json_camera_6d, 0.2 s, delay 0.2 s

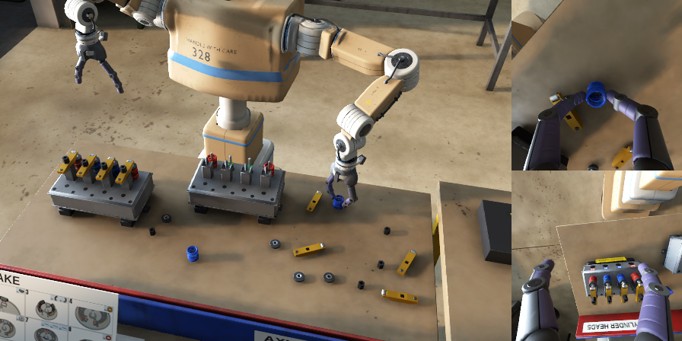R -479 -264 1513, -1 73 68, 94 24 -25, 126, tips 0 -74 146, 0 74 147. L 258 90 1530, -1 73 68, 67 51 -54, 29, tips 0 22 146, 0 -23 146. Base. Camera 1142, 1 -73 -68
{"right": {"position": [-0.479, -0.264, 1.513], "rotation": [0.346, -0.640, 0.686, 0.938, 0.242, -0.248], "gripper": 0.126, "thumb": [0.000, -0.074, 0.146], "index": [0.000, 0.074, 0.147]}, "left": {"position": [0.258, 0.090, 1.530], "rotation": [0.745, -0.451, 0.492, 0.668, 0.512, -0.540], "gripper": 0.029, "thumb": [0.000, 0.022, 0.146], "index": [0.000, -0.023, 0.146]}, "base": [0.000, 0.000, 0.000]}

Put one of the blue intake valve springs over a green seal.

{"right": {"position": [-0.479, -0.264, 1.513], "rotation": [0.346, -0.641, 0.685, 0.938, 0.241, -0.248], "gripper": 0.126, "thumb": [0.000, -0.074, 0.146], "index": [0.000, 0.074, 0.147]}, "left": {"position": [0.258, 0.088, 1.527], "rotation": [0.745, -0.451, 0.492, 0.668, 0.512, -0.540], "gripper": 0.011, "thumb": [0.000, 0.006, 0.140], "index": [0.000, 0.000, 0.138]}, "base": [0.000, 0.000, 0.001]}
